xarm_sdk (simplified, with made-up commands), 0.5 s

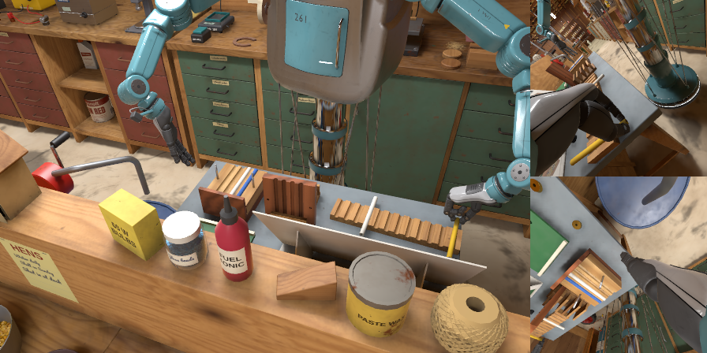R 475 -159 173, -35 89 -29, -6 -33 -94, 30, tips 55 104 74, 27 144 97, 4 153 102. L 223 510 26, -1 0 -100, -18 98 0, 0, tips 15 -35 124, 16 -57 125, 6 -44 72. Base. Camera 1099 591 835, -59 -49 -64, -59 80 -6
right.set_servo_cartesian([475.5, -159.2, 173.5, -107.3, 9.8, 18.6])
right.set_gripper_position(263)
right.move_thumb(55.3, 103.8, 74.1)
right.move_index(26.8, 143.8, 96.7)
right.move_middle(4.2, 153.2, 102.2)
left.set_servo_cartesian([223.1, 509.9, 26.5, -179.9, -0.4, -169.4])
left.set_gripper_position(0)
left.move_thumb(15.1, -35.5, 124.2)
left.move_index(16.0, -56.7, 125.0)
left.move_middle(6.1, -43.7, 71.6)
base.move(0.0, 0.0, 0.0)

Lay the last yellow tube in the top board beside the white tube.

right.set_servo_cartesian([475.7, -159.3, 173.3, -107.2, 9.8, 18.6])
right.move_thumb(55.3, 103.8, 74.0)
right.move_index(26.7, 143.7, 96.8)
right.move_middle(4.0, 152.9, 102.6)
left.set_servo_cartesian([222.0, 462.6, 66.0, -179.9, -0.4, -169.4])
left.move_thumb(16.0, -46.8, 120.7)
left.move_index(18.4, -45.4, 121.5)
left.move_middle(6.2, -43.9, 65.9)
base.move(-0.1, 0.0, 0.0)
